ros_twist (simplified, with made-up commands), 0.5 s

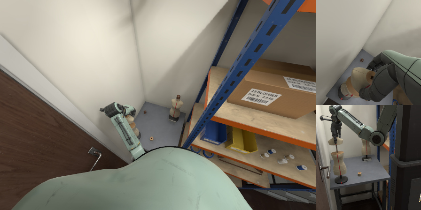R 407 403 376, -14 5 -99, 99 3 -13, 57, tips 19 18 149, 28 94 150, 5 94 150, -17 89 145. Base. Head 21 52. Camera 100 27 1085, 57 22 -79, 36 -93 0

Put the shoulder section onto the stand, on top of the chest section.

twist: {linear: {x: 0.001, y: -0.001, z: -0.018}, angular: {x: 0.00, y: 0.00, z: 0.00}}
gripper: {position: 0.042}
thumb: {thumb_x: 0.000, thumb_y: 0.000, thumb_z: 0.000}
index: {index_x: 0.000, index_y: 0.000, index_z: 0.000}
middle: {middle_x: 0.000, middle_y: 0.000, middle_z: 0.000}
ring: {ring_x: 0.000, ring_y: 0.000, ring_z: 0.000}
cmd_vel: {linear: {x: 0.000, y: 0.000}, angular: {z: 0.000}}
head: {pan: 0.00, tilt: 0.00}
